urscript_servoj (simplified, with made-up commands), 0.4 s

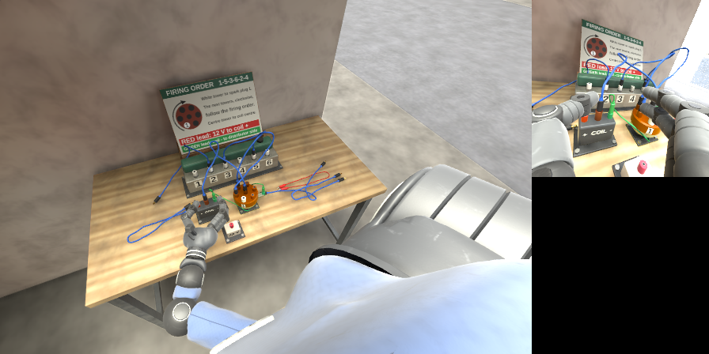R joints -10 -1 -38 111 77 1 66, 617 -182 180, 76 -64 -4, -63 -76 16, 71, tips 0 -47 175, 15 46 177, -15 46 177. Torso joints 938. Base. Head -38 50. Camera 114 -50 900, 51 -40 -76, -62 -78 0
servoj([-0.1727, -0.0148, -0.6626, 1.9354, 1.3409, 0.0235, 1.1528])
rq_move(137)
set_thumb([0.000, -0.047, 0.175])
set_index([0.015, 0.046, 0.177])
set_middle([-0.015, 0.046, 0.177])
set_torso([0.938])
set_base([0.000, 0.000, 0.0000])
set_head([-0.6687, 0.8689])

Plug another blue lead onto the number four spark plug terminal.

servoj([-0.3245, 0.0821, -0.5540, 2.0942, 1.2014, -0.1199, 0.8148])
rq_move(136)
set_base([0.000, 0.000, -0.0001])
